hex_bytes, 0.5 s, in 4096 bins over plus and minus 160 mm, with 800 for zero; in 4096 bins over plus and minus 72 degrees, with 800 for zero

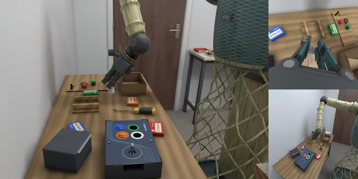R -103 341 913, -56 80 22, 36 -1 93, 22. Base. Camera 495, 1 38 92, 100 -3 0

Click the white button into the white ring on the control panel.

4CC3BB57B958854685D8E800800800
